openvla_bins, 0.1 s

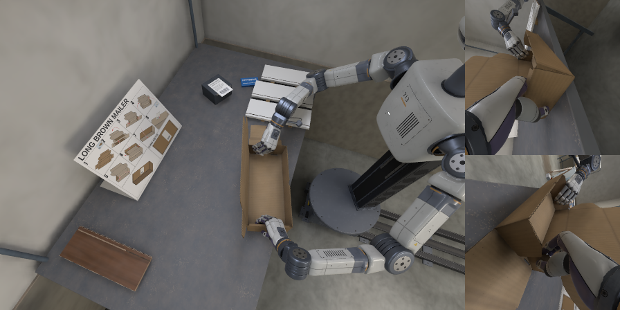R 123 -23 1095, -55 40 74, -5 86 -50, 0, tips 16 41 124, 21 54 126, 4 53 124, -13 51 122, -28 51 109. L 122 291 933, -51 29 81, -11 91 -39, 12, tips 15 -40 124, 21 -67 125, 4 -66 125, -13 -66 121, -28 -66 109. Base. Camera 982, 0 -50 -86

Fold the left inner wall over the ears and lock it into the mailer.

130 129 129 128 125 130 0 128 128 128 128 128 128 128 128 128 128 128 128 128 128 128 128 128 128 128 128 128 0 128 128 128 128 128 128 128 128 128 128 128 128 128 128 128 128 128 128
